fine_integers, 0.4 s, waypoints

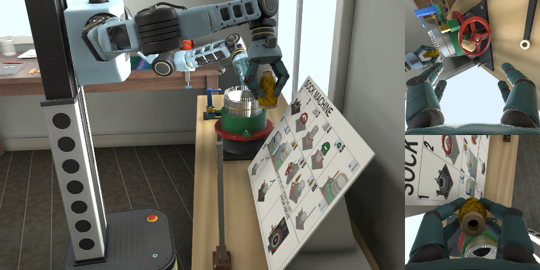R 476 -423 981, -3 -43 -90, -100 5 1, 20, tips 19 -18 130, 19 18 130, -19 22 131, -19 -21 130. L 527 -57 893, -1 -92 -40, 33 38 -87, 100, tips 19 58 131, 19 -58 131, -19 -58 131, -19 58 131. Base. Camera 170 -1356 1321, 13 90 -42, 99 -16 -4
47556,-42321,98097,19229,-20142,4236,2043,1919,-1848,12971,1857,1814,12971,-1857,2175,13064,-1857,-2130,13044,52676,-5699,89270,4232,24579,-16092,10012,1878,5820,13149,1857,-5811,13105,-1857,-5830,13117,-1857,5787,13064,0,0,0

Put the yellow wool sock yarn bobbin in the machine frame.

54324,-30578,98276,18521,-20814,4112,545,1893,-299,12389,1857,-400,11995,-1857,-690,11765,-1857,568,11844,53975,-5154,89021,9070,22185,-12345,9993,1884,5815,13153,1857,-5797,13106,-1857,-5832,13111,-1857,5795,13056,-1,3,3
